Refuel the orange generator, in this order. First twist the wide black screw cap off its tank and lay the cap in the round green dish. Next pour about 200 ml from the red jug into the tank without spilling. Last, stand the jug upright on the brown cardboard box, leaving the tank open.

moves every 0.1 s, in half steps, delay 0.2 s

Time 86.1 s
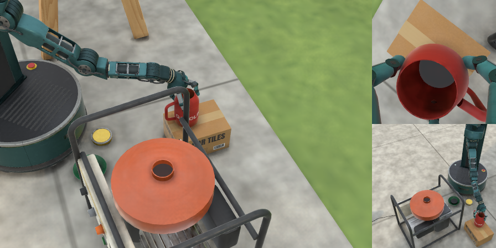C549 R505866601535594497418529452102t500441652i549528652m446531652e405808597

R497498500
hold
hold
hold
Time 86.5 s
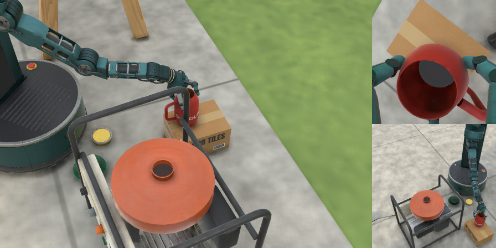C549 R505866601534594497417529452102t500441652i549528652m446531652e405808597

hold
hold
R500502500500500497500t500522498i472484495m529484497
R500500500t500502500i497498500m503498500
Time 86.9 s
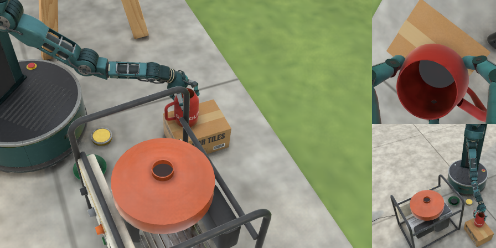C549 R505866601535594497417529452102t500441652i549528652m446531652e405808597

Rt500499500i501500500m499500500
R500498500t500499500i501501500m499501500
Rt500499500i501501500m499501500
R500496500t500498500i501501500m499501500
